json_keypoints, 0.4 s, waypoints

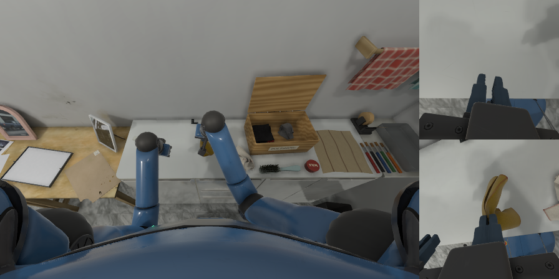R 493 24 214, 32 16 -94, -5 -98 -18, 3. L 456 217 140, 31 0 -95, -17 -98 -5, 14. Base. Head 0 58. Camera 99 0 832, 53 0 -85, 0 -100 0
{"right": {"points": [454.8, 5.6, 325.8, 493.4, 35.4, 215.6, 492.3, 13.1, 211.5]}, "left": {"points": [418.5, 217.3, 254.5, 452.7, 200.9, 139.4, 458.3, 233.9, 141.2]}, "base": [0.0, 0.0, 0.000], "head": [0.002, 1.011]}

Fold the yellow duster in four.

{"right": {"points": [442.0, -6.1, 321.4, 476.6, 21.0, 209.1, 481.7, -1.7, 207.6]}, "left": {"points": [418.6, 217.2, 254.5, 452.7, 200.8, 139.4, 458.4, 233.7, 141.2]}, "base": [0.0, 0.1, 0.000]}
